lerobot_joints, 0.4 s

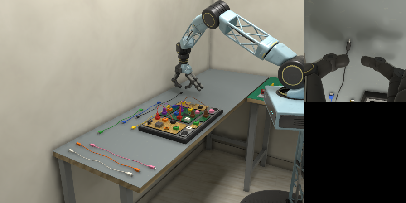R joints 30 58 -26 75 28 54 132, 633 -577 48, 0 1 -100, -97 26 0, 23, tips 0 -24 158, 30 124 158, 0 22 160, -30 124 157. Torso joints 497. Base. Camera 443 1474 739, 18 -92 -36, -98 -19 -3
{"j1.pos": 30.2, "j2.pos": 57.9, "j3.pos": -26.3, "j4.pos": 75.0, "j5.pos": 28.0, "j6.pos": 53.9, "j7.pos": 132.4, "grip.pos": 15, "thumb_x.pos": 0.0, "thumb_y.pos": -24.0, "thumb_z.pos": 157.9, "index_x.pos": 30.3, "index_y.pos": 123.8, "index_z.pos": 157.9, "middle_x.pos": 0.0, "middle_y.pos": 21.8, "middle_z.pos": 160.2, "ring_x.pos": -30.3, "ring_y.pos": 124.2, "ring_z.pos": 156.8, "t1.pos": 497.2, "forward.pos": 0.0, "left.pos": 0.0, "turn_left.pos": 0.0}

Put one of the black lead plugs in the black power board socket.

{"j1.pos": 29.8, "j2.pos": 61.4, "j3.pos": -28.8, "j4.pos": 71.9, "j5.pos": 31.5, "j6.pos": 54.3, "j7.pos": 144.2, "grip.pos": 15, "thumb_x.pos": 0.0, "thumb_y.pos": -24.4, "thumb_z.pos": 158.1, "index_x.pos": 30.3, "index_y.pos": 124.8, "index_z.pos": 157.2, "middle_x.pos": 0.0, "middle_y.pos": 22.1, "middle_z.pos": 160.4, "ring_x.pos": -30.3, "ring_y.pos": 124.5, "ring_z.pos": 156.6, "t1.pos": 497.2, "forward.pos": 0.0, "left.pos": 0.0, "turn_left.pos": 0.0}
